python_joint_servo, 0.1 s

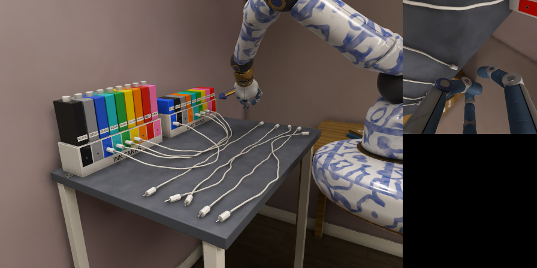R joints -36 50 -58 108 2 19 66, 565 -217 99, 24 -65 -72, 25 -67 70, 23, tips 0 13 127, 20 12 147, -20 11 147. Torso joints 536. Base. Camera 36 803 352, 57 -76 -31, -81 -59 -4
arm.servo_j([-0.624, 0.869, -1.016, 1.881, 0.029, 0.336, 1.147])
arm.gripper.move(0.023)
arm.move_thumb(0.000, 0.013, 0.127)
arm.move_index(0.020, 0.012, 0.147)
arm.move_middle(-0.020, 0.011, 0.147)
torso.move(0.536)
base.move(0.000, 0.000, 0.000)

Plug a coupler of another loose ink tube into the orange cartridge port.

arm.servo_j([-0.585, 0.957, -1.052, 1.822, 0.072, 0.430, 1.235])
arm.move_index(0.019, 0.012, 0.147)
